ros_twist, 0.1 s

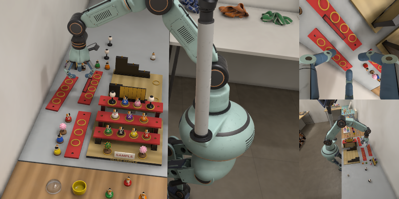R 479 240 876, -2 -1 -100, -70 71 1, 56, tips 0 -44 145, 28 16 134, -28 16 134. Base. Camera -382 1190 1808, 36 -69 -63, -83 -54 11

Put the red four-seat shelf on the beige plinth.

twist: {linear: {x: 0.181, y: 0.097, z: -0.107}, angular: {x: 0.00, y: 0.02, z: 0.25}}
gripper: {position: 0.047}
thumb: {thumb_x: 0.000, thumb_y: 0.033, thumb_z: -0.033}
index: {index_x: -0.010, index_y: 0.000, index_z: -0.002}
middle: {middle_x: 0.018, middle_y: -0.006, middle_z: -0.003}
cmd_vel: {linear: {x: 0.000, y: 0.000}, angular: {z: 0.00}}
